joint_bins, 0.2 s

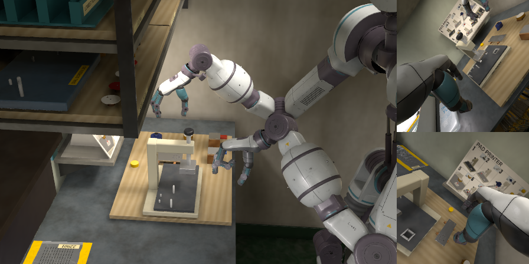R joints 33 22 6 109 21 -96 5, 683 -384 257, -1 1 -100, 100 -8 -1, 78, tips 21 9 153, 30 108 155, 6 107 155. L joints 37 31 -47 132 12 -85 22, 543 19 232, 27 12 -95, -81 56 -16, 48, tips 22 -10 153, 22 -102 154, 8 -54 93. Torso joints 554. Base. Camera 864 1219 1137, -15 -84 -52, -99 17 2

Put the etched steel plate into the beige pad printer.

123 134 137 116 132 142 120 140 128 131 128 128 127 128 128 128 128 135 120 109 120 119 142 115 103 128 126 128 128 127 128 128 128 128 127 128 128 128
